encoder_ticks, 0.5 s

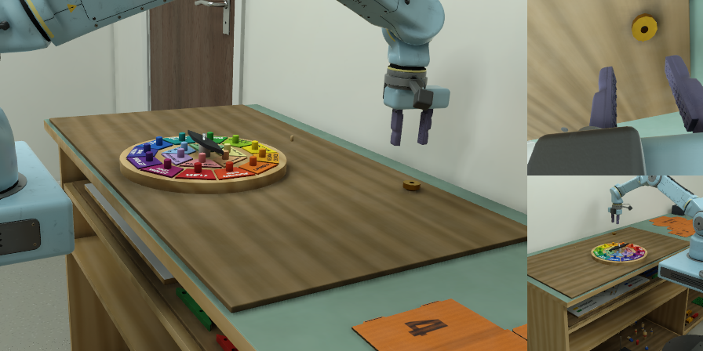R joints 17 62 18 56 -38 76 -101, 729 -111 864, -1 0 -100, 98 -20 -1, 41. Torso joints 495. Base. Camera 3 -894 1126, 48 82 -31, 87 -50 4
2239,2754,2249,2686,1610,2913,904,41,495,0,0,2048

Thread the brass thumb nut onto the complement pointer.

2234,2839,2237,2609,1607,2897,898,41,495,0,0,2048
